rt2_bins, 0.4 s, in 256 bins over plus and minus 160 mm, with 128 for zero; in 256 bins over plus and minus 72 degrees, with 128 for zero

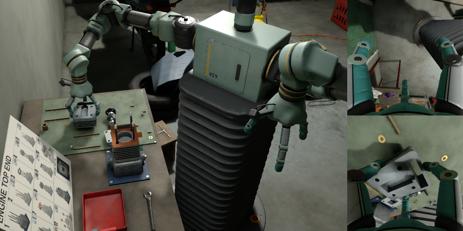R 342 -518 67, -1 0 -100, -98 19 1, 94, tips 0 -59 147, 42 25 147, -49 30 147. L 340 299 387, 0 0 -100, 0 -100 0, 142, tips 0 82 147, 71 -41 147, -71 -41 147. Base. Camera 993 471 971, -61 -47 -63, -63 77 3

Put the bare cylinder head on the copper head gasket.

0 120 155 199 128 128 129 113 128 127 129 130 129 129 126 127 128 128 128 128 128 128 128 0 128 128 128 128 128 128 128 128 128 128 128 128
